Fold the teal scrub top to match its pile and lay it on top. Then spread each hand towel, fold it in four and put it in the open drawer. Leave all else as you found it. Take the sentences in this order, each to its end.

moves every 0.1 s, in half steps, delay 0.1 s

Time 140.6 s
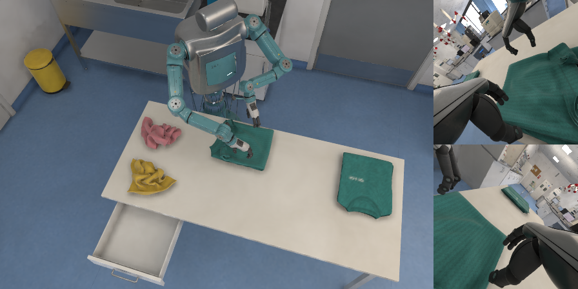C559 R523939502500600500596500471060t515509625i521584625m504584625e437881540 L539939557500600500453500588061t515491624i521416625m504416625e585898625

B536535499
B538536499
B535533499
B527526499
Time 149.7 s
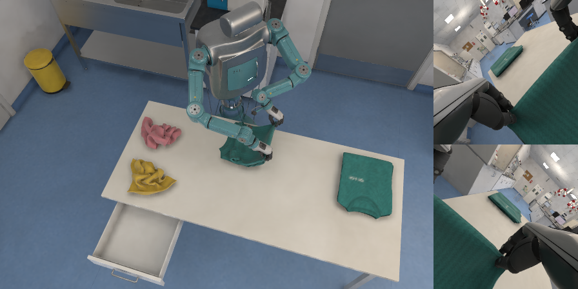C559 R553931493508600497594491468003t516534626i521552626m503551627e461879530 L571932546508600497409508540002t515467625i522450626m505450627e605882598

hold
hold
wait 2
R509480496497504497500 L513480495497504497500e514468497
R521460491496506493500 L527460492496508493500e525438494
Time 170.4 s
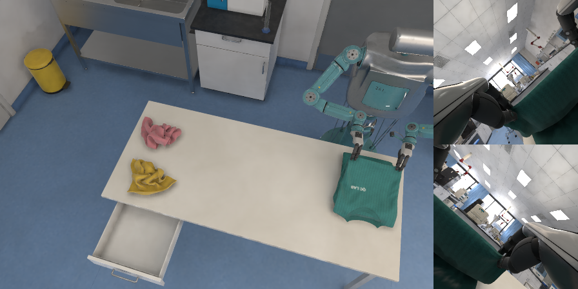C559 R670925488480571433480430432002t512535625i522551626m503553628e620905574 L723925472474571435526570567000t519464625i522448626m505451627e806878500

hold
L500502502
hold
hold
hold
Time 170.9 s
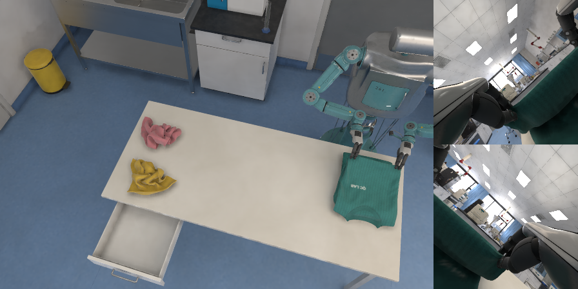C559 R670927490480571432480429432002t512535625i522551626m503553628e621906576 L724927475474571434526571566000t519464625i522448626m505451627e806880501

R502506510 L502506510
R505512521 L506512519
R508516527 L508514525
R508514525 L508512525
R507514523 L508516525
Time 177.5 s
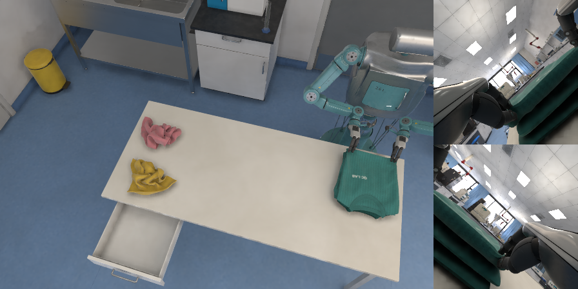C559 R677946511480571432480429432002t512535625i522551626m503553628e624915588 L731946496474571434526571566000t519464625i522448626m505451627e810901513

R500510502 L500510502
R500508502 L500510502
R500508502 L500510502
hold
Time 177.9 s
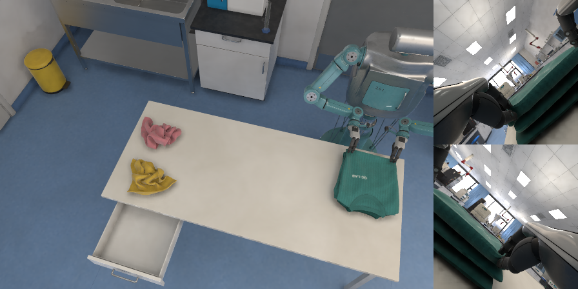C559 R677948512480571432480429432002t512535625i522551626m503553628e625916588 L731948496474571434526571566000t519464625i522448626m505451627e809902514

R500502500
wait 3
Rt507533485i497482491m502487492 Lt500469486i497521490m500510493
Rt505512495i499501498m501503496 Lt497490495i499502498m499492499
Rt504489499i499519500m501517498 Lt496513500i499483501m499481500
Rt503481500i500522501m501519499 Lt496520500i499479500m499479499
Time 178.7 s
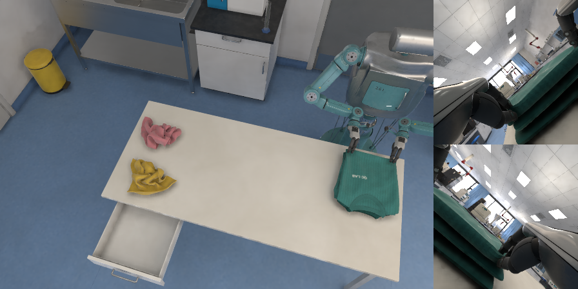C559 R677948512480571432480429432005t513536624i522554626m502557626e625916588 L731948496474571434526571566003t519464624i522445627m505445626e809902514

Rt502478500i499524499m502517499 Lt497523500i499479499m500483498
Rt500487500i499512499m501511499 Lt499512500i500487498m500488499
Rt500496500i499504499m501505499 Lt500503500i500495499m500494500
Ri500499500m500502500
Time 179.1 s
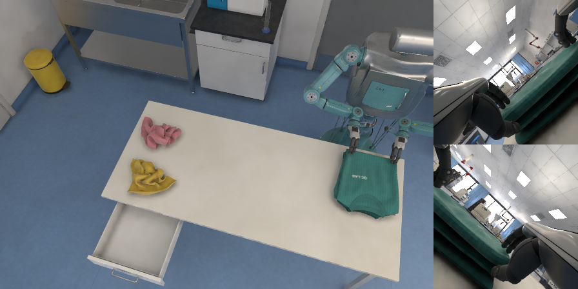C559 R677948512480571432480429432047t515516624i521578625m504576625e625916588 L731948496474571434526570566046t515485624i521423625m504424625e809902514

Rt500501500
Rt500501500
hold
L500498500
R500498502
L502498501
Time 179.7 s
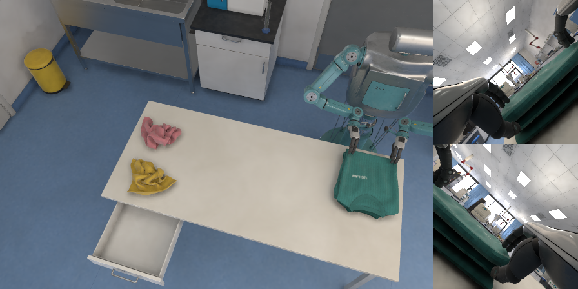C559 R677948512480571432480429432046t515516624i521577625m504577625e625916588 L731948496474571434526571566046t515484625i521423625m504423625e809902514

R500498502 L502498501
R500498502 L500498502
R501496506 L501496506
R502496510504500499500 L503496512502500500500
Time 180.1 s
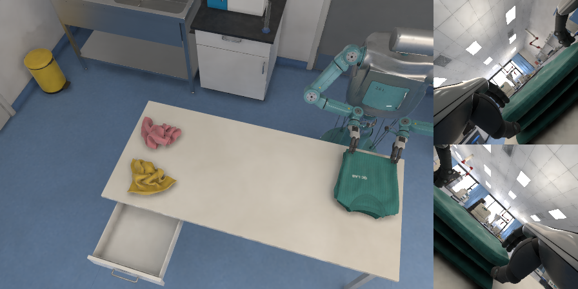C559 R677948512480571432480429432045t515516624i521577625m504577625e625916589 L731948496474571434526571566046t515484625i521423625m504423625e809902514

R506496515 L506496517503500497500
R507494521504500499500 L505496521505500497500
R507494523506500499500 L505494521e510506510
R504492518506500499500 L504492518504500499500e513508513
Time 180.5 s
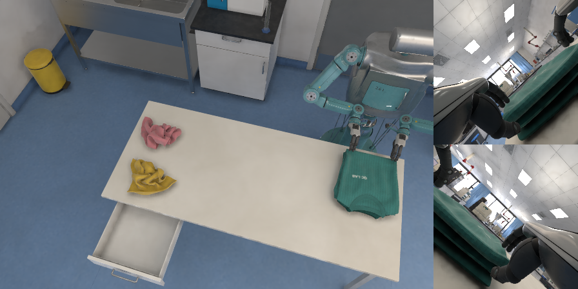C559 R678947516481573434479431430045t515516624i521577625m504577625e625916590 L732947500475573436527568568046t515484625i521423625m504423625e810902515

R502490510510500498500 L504490509510500498500e514500507
R500488502516500496500 L500488502517500494500
R499484496521500493500 L499486496521500491500
R499482496523500493500e492486481 L497482497521500491500
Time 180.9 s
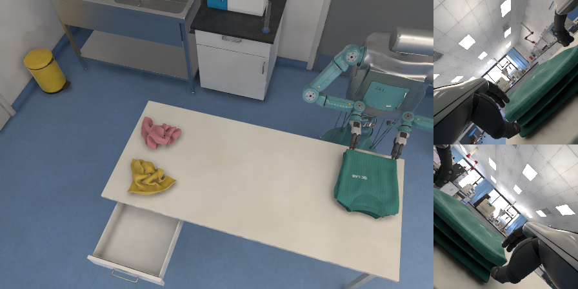C559 R679944518483580443477440423045t515516624i521577625m504577625e623915590 L733944502478580445529560575046t515484625i521423625m504423625e813901515

R499478496523500493500 L499478496522500491500
R499474496523500493500 L499474496522500491500
R499472496523500493500 L499472496522500491500
R499470496523500495500 L499470494521500493500
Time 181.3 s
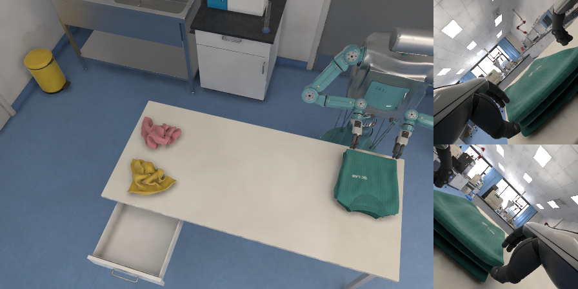C559 R678940518488589457474455414045t515517624i521577625m504577625e622912585 L733940502484589458533545583046t515484625i521423625m504423625e814896512

R499468494523500495500 L499468494523500493500
R498466492523500493500 L497466495522500491500e495464477
R498462492523500493500 L496462493522500491500e492462475
R498462492521500493500 L496462491522500491500e493462477
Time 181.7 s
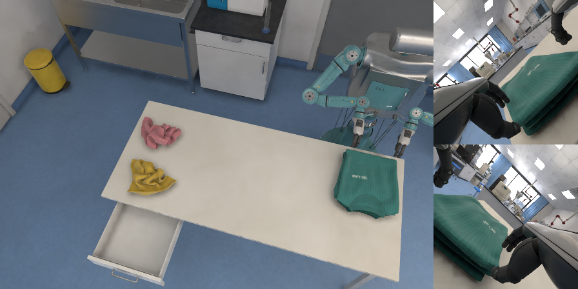C559 R678934517492595471473470409045t515517624i521577625m504577625e622910581 L732934501489595471535531589046t515484625i521423625m504423625e814891509

R499470494516500496500 L496472493517500492500
R500486498508500498500
hold
R500500500
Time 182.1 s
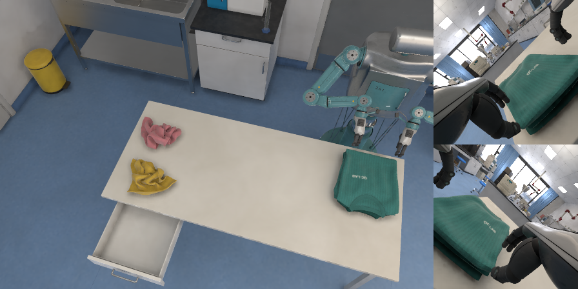C559 R678929516494598480473479406045t515517624i521577625m504577625e622908576 L732929500493598481536521591046t515484625i521423625m504423625e813885506

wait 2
R498498499t500499500i500501500m500501500 L501498498
R483492488504500499500t500494500i500507500m500506500 L509490484502500500500t500505500i500495500m500495500
R468484477506498499500t500488500i500512500m500512500e475472498 L515482466506500499500t500511500i500489500m500489500
R462478470506496499500 L518478455508500498500t500511500i500489500m500488500
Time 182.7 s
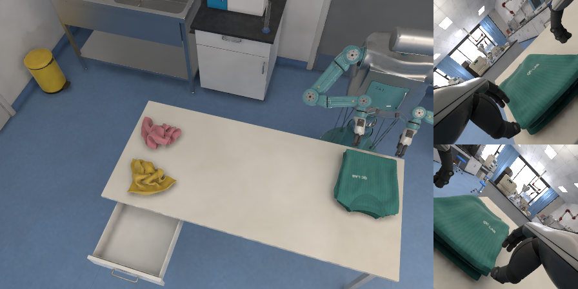C559 R677928516494598481472480406049t515515624i521579625m504579625e622907576 L733928499493598481536520591047t515484625i521422625m504422625e814884506

R460478470506496499500i500506500 L518478453508500498500m500492500
R460478470508498498500 L516478453506500499500
R460478470508498498500 L516478453506500499500
R460478470506498499500 L516480453505500497500
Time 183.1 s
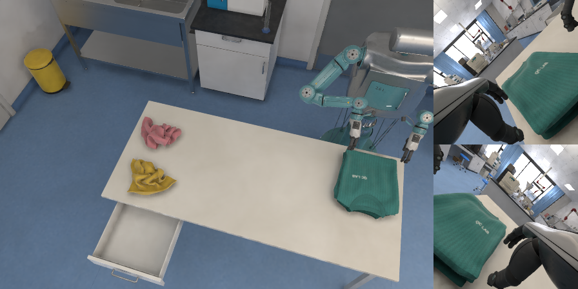C559 R668923509496599486475486404069t515505624i521589625m504589625e615899575 L737923489494599487536514592069t515495625i521411625m504411625e822876507

R460480470506496499500 L516478453507500496500
R460480470506496499500 L516478455508500498500
R460480470508498498500 L516478453506500499500
R462478470507498496500 L516480453505500497500
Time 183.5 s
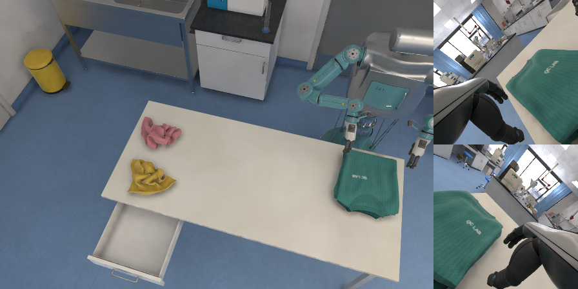C559 R661920503497600490477490403069t515505624i521589625m504589625e612896575 L740920480496600491536509593069t515495625i521411625m504411625e824872508

R460478470505498497500 L518480453505500497500e506476501
R460480470506498499500 L516478455506500499500e506476501
R460480470506496499500 L516478455506500499500
R462478470506496499500 L516480455507500496500
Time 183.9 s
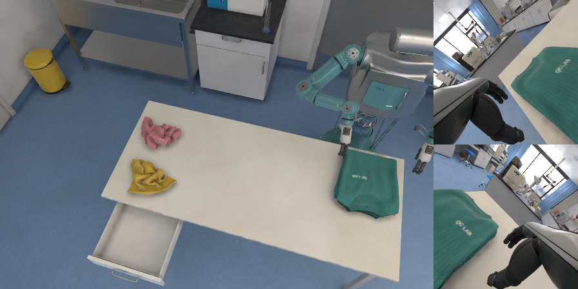C559 R651915497499600496479496402069t515505624i521589625m504589625e610890574 L744915470498600496537504593069t515495625i521411625m504411625e826867508

R463480472506498499500 L514480456505500497500
R478488483 L508488473504500499500
L504496491
hold
